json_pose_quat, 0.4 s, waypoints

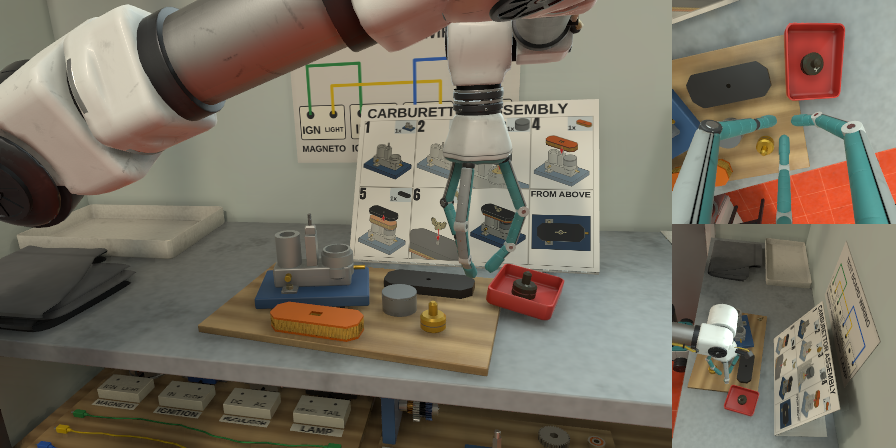R 373 -574 85, 0 -1 -100, -78 -63 0, 23, tips 0 -18 199, 15 9 200, -15 9 200. Base. Camera -323 -539 370, 93 21 -31, 20 -98 -6
{"arm": {"position": [0.373, -0.574, 0.085], "rotation": [0.004, 0.902, -0.431, 0.004], "gripper": 0.023, "thumb": [0.000, -0.018, 0.199], "index": [0.015, 0.009, 0.200], "middle": [-0.015, 0.009, 0.200]}, "base": [0.000, 0.000, 0.000]}

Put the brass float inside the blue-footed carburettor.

{"arm": {"position": [0.325, -0.517, 0.078], "rotation": [-0.001, 0.902, -0.432, -0.002], "gripper": 0.024, "thumb": [0.000, -0.018, 0.200], "index": [0.016, 0.009, 0.200], "middle": [-0.016, 0.010, 0.200]}}
